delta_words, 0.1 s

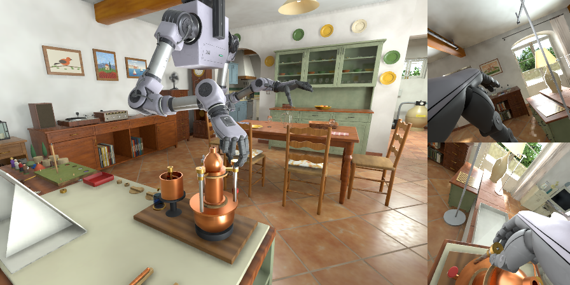R 61 206 588, 1 100 1, 58 1 -82, 19, tips 14 30 125, 22 65 125, 5 64 125, -11 40 59, -27 38 54. L 458 41 1126, 42 71 -57, -71 65 28, 96, tips 15 12 123, 26 -105 124, 5 -106 125, -16 -106 122, -40 -102 103. Base. Camera 467, 0 25 97, 100 1 0

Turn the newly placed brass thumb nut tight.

R right 1 up 1 near 2 cw 32 tipleft 1 close 15t502512497i500495499m500495499r500501499l500501499 L near 1 tipaway 0 B500500500
